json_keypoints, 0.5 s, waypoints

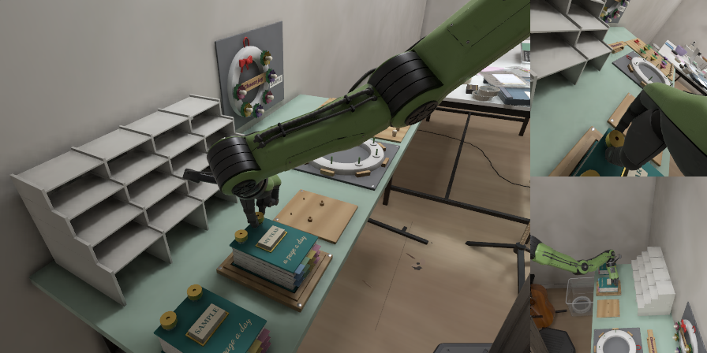R 372 -554 81, -4 -5 -100, -90 -44 6, 11, tips 16 29 124, 15 65 125, 7 44 63, -10 43 55. Base. Camera 719 -131 518, -56 -64 -53, -73 68 -5
{"arm": {"points": [376.5, -547.7, 201.1, 385.4, -546.8, 80.5, 357.6, -560.4, 82.3], "thumb": [15.7, 28.8, 124.4], "index": [15.0, 65.1, 125.3], "middle": [6.7, 44.5, 62.8], "ring": [-10.2, 43.0, 55.5]}, "base": [0.0, 0.0, 0.000]}

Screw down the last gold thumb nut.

{"arm": {"points": [381.8, -548.4, 200.8, 373.6, -536.0, 80.4, 369.4, -571.2, 82.3], "thumb": [14.7, 25.8, 124.4], "index": [15.0, 68.1, 125.3], "middle": [6.7, 43.5, 64.9], "ring": [-10.2, 42.0, 57.5]}}
